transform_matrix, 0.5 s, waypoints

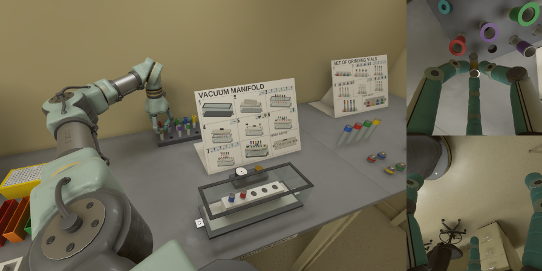R 332 -429 335, 0 0 -100, 14 -99 0, 142, tips 0 -84 145, 73 42 146, -72 42 146. L 331 676 80, 0 0 -100, 97 -25 1, 17, tips 0 16 147, 14 -8 147, -15 -9 146. Base. Head 51 36. Camera 78 69 511, 50 63 -59, 78 -62 0
right matrix: 0.990 0.143 0.005 0.332 0.143 -0.990 -0.002 -0.429 0.004 0.003 -1.000 0.335; gripper: 0.142; thumb: 0.000 -0.084 0.145; index: 0.073 0.042 0.146; middle: -0.072 0.042 0.146
left matrix: 0.252 0.968 0.005 0.331 0.968 -0.252 -0.003 0.676 -0.002 0.005 -1.000 0.080; gripper: 0.017; thumb: 0.000 0.016 0.147; index: 0.014 -0.008 0.147; middle: -0.015 -0.009 0.146
base: 0.000 0.000 0.000
head: 0.899 0.634

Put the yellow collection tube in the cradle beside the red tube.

right matrix: 0.990 0.143 0.004 0.332 0.143 -0.990 -0.002 -0.429 0.004 0.002 -1.000 0.335; index: 0.073 0.042 0.145; middle: -0.072 0.041 0.146
left matrix: 0.252 0.968 0.005 0.331 0.968 -0.252 -0.003 0.676 -0.002 0.006 -1.000 0.080; gripper: 0.000; thumb: 0.000 0.005 0.143; index: 0.001 0.000 0.140; middle: -0.003 -0.001 0.140
